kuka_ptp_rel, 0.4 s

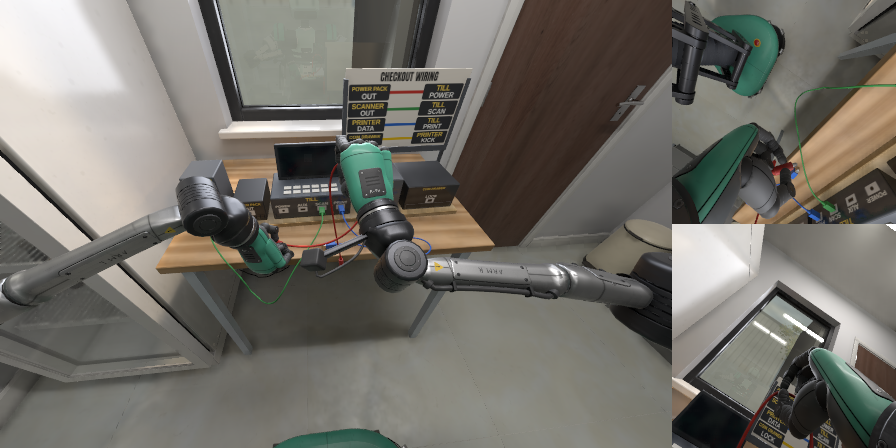R joints 70 50 -81 134 -41 -73 92, 522 -56 1092, 94 14 -31, 31 6 95, 0, tips 18 38 107, 20 51 109, 7 45 64, -10 43 56, -22 42 51. L joints 65 48 -61 122 -116 78 51, 496 76 913, 79 -37 -49, 54 4 84, 1, tips 18 -34 107, 18 -56 109, 7 -44 66, -10 -41 59, -21 -40 54. Torso joints 227. Base. Head -6 34. Camera 151 -9 1283, 73 -8 -68, -10 -100 1

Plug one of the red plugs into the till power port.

R: PTP_REL {A1 -2.05, A2 2.77, A3 -3.38, A4 -1.32, A5 -1.89, A6 5.94, A7 5.57}
L: PTP_REL {A1 2.46, A2 0.76, A3 -4.21, A4 -0.45, A5 -5.68, A6 1.61, A7 -12.45}
L: GRIP(0.5)
